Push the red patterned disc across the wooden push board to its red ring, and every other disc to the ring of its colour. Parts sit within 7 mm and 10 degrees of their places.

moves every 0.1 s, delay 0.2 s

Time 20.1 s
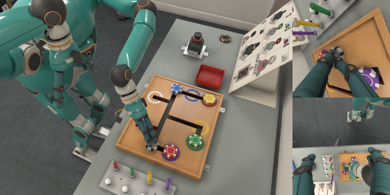C552 R448632365500600500536500593126t500425646i512574647m488574647e383595335 L501687353535582454450558564000t500478640i512476658m488477657e498629452

L511503526t500492493i500504499m500510498
L515503534t500491493m500507499
L517503541t500488490m500510499
L519503545t500491494i500504498m500507500
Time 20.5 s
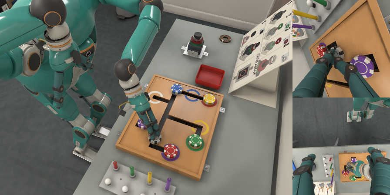C552 R448632365500600500536500593126t500425646i512574647m488574647e383595335 L506687365536581454450558564000t500477639i512477657m488478656e506627461

L519503545m500510499
L519503545t500490493i500505498m500508499
L518503545t500492494m500508499
L517503543t500491493
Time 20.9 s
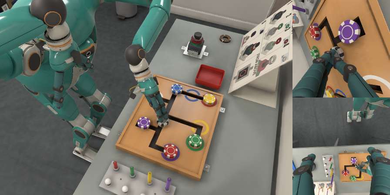C552 R448632365500600500536500593126t500425646i512574647m488574647e383595335 L513687382536581454450558564000t500476640i512477656m488476657e516625478

L515503537t500493495i500505500m500509498
L512503529t500492494
L509503521i500505500
L502503513i500505500m500511498e501496510
